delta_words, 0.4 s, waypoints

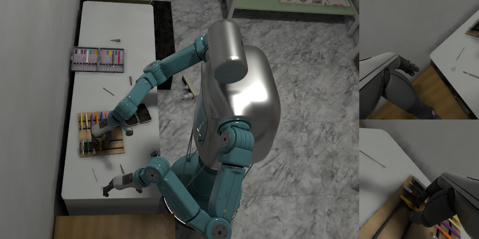R -156 1389 826, 0 100 0, -97 0 -24, 6, tips 15 32 125, 15 62 126, 7 44 74. L -41 1265 550, 0 100 0, 100 0 9, 96, tips 15 12 123, 21 -106 124, 4 -106 125. Base. Camera 1598, 10 82 57, 99 -13 0

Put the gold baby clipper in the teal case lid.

R left 5 down 7 near 1 tipaway 0t500500500i500500500m500500500 L right 0 B500500500
